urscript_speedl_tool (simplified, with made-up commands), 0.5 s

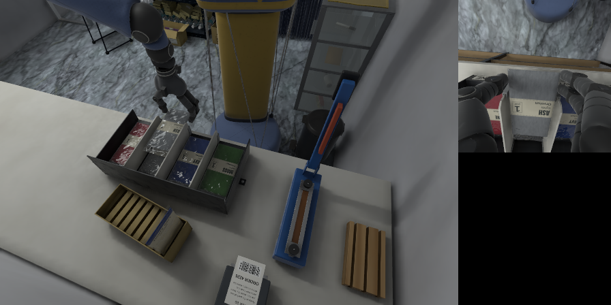R -224 662 612, -2 100 -2, 95 1 -32, 95, tips 0 -62 177, 15 56 178, -15 56 178. Base. Camera 756, -4 84 54, 100 5 0

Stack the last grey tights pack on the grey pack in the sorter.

speedl(in_tool([-0.004, 0.000, 0.054, 0.00, 0.00, 0.00]), a=5)
rq_move(120)
set_thumb([0.000, 0.000, 0.000])
set_index([0.000, 0.000, 0.000])
set_middle([0.000, 0.000, 0.000])
set_base([0.000, 0.000, 0.000])
